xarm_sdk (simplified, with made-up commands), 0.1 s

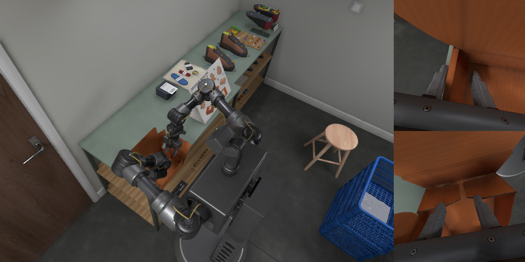R 468 -119 81, -2 25 -97, -100 -4 1, 48. L 498 113 42, 53 16 -83, 2 -98 -17, 38. Base. Camera -87 520 1443, 31 -52 -80, -81 -58 6
right.set_servo_cartesian([468.2, -118.8, 81.2, 179.5, 14.4, -88.1])
right.set_gripper_position(375)
left.set_servo_cartesian([498.1, 113.0, 41.6, -168.2, -31.6, -5.0])
left.set_gripper_position(297)
base.move(0.0, 0.0, 0.0)

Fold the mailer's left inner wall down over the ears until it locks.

right.set_servo_cartesian([470.7, -119.6, 74.3, 179.1, 14.1, -88.3])
right.set_gripper_position(384)
left.set_servo_cartesian([499.1, 114.4, 40.9, -164.9, -31.3, -6.3])
